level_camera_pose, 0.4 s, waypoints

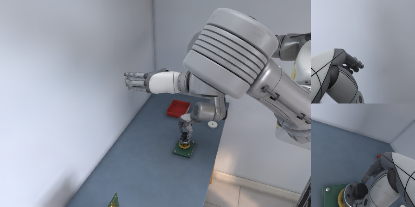R 127 828 928, 0 100 -1, -47 1 88, 25, tips 14 22 134, 16 80 135, 7 47 80, -11 44 71. L -46 367 718, -46 24 86, 89 4 46, 104, tips 9 10 133, 25 -112 135, 7 -113 135, -11 -113 131. Base. Camera 936, -2 56 83, 100 3 0
R532707482500600499453501588025t500500500i500500500m500500500r500500500 L488592430454524586589504546104t500500500i500500500m500500500r500500500 B500500500

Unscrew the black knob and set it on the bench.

R532707482500600500460500592025t499500500i500500501 L489592430455525586589504546104
